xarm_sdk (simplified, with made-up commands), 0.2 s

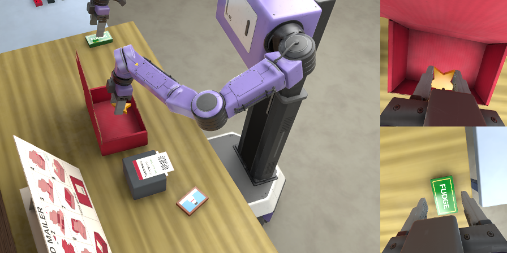R 501 -467 852, 21 2 -98, 9 -100 0, 70. L 537 -10 882, 21 0 -98, -1 -100 0, 41. Base. Camera 735 991 2044, -27 -56 -78, -93 35 7
right.set_servo_cartesian([500.7, -467.4, 851.8, 179.9, -12.1, 5.3])
right.set_gripper_position(633)
left.set_servo_cartesian([536.9, -9.6, 881.9, -179.9, -12.1, -0.5])
left.set_gripper_position(375)
base.move(0.0, 0.0, 0.0)

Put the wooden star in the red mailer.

right.set_servo_cartesian([500.8, -467.6, 851.5, 179.9, -12.1, 5.3])
left.set_servo_cartesian([537.6, -9.0, 845.8, -179.9, -12.1, -0.5])
left.set_gripper_position(356)
base.move(0.2, 0.0, 0.0)
